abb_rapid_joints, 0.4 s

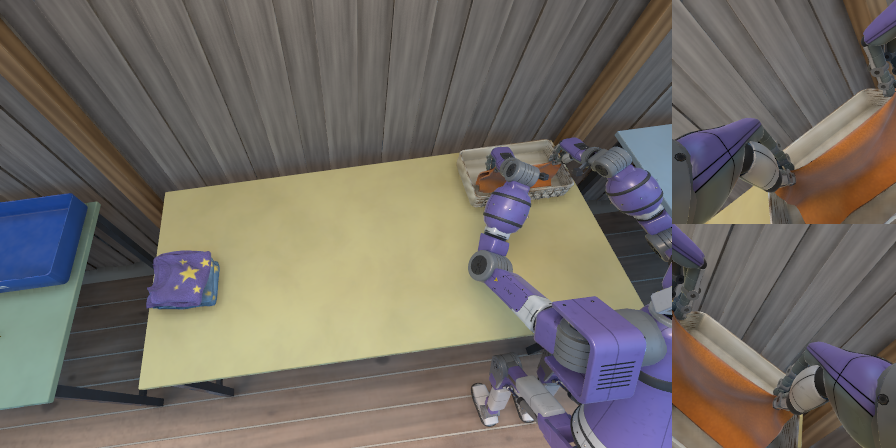R joints 87 19 -37 85 21 -74 29, 708 -109 914, 26 2 -97, 96 8 26, 0, tips 17 39 125, 22 53 126, 7 51 126, -13 47 122. L joints 84 14 -30 85 16 -76 24, 709 99 915, 26 -3 -97, -96 9 -26, 0, tips 18 -39 125, 22 -54 127, 6 -52 126, -13 -47 122. Torso joints 344. Base. Camera -15 692 1943, 49 -1 -87, -12 -99 -6
T_ROB_R: MoveAbsJ [87.0,19.4,-36.9,84.8,21.2,-73.9,29.4], vmax, fine, tool0;
T_ROB_R: g_MoveTo 0.0;
T_ROB_R: Set_thumb [16.6,39.4,125.4];
T_ROB_R: Set_index [22.4,52.5,126.3];
T_ROB_R: Set_middle [7.4,51.1,126.4];
T_ROB_R: Set_ring [-12.5,47.0,121.8];
T_ROB_L: MoveAbsJ [83.9,13.6,-29.6,84.5,16.0,-75.6,23.8], vmax, fine, tool0;
T_ROB_L: g_MoveTo 0.0;
T_ROB_L: Set_thumb [17.6,-38.9,125.2];
T_ROB_L: Set_index [22.4,-53.8,126.5];
T_ROB_L: Set_middle [6.1,-52.0,125.9];
T_ROB_L: Set_ring [-12.6,-47.0,121.9];
Set_torso [343.6];
Set_base [0.0,0.0,0.0];

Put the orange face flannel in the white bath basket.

T_ROB_R: MoveAbsJ [87.7,17.4,-37.4,77.9,20.2,-68.2,28.0], vmax, fine, tool0;
T_ROB_R: Set_thumb [19.3,75.9,106.5];
T_ROB_R: Set_index [18.6,29.2,114.9];
T_ROB_R: Set_middle [5.2,39.0,120.0];
T_ROB_R: Set_ring [-12.5,47.7,121.8];
T_ROB_L: MoveAbsJ [84.7,12.3,-30.0,77.7,15.3,-69.6,22.6], vmax, fine, tool0;
T_ROB_L: Set_thumb [19.5,-75.8,105.8];
T_ROB_L: Set_index [18.9,-30.8,116.3];
T_ROB_L: Set_middle [4.8,-40.2,119.3];
T_ROB_L: Set_ring [-12.6,-47.5,121.9];
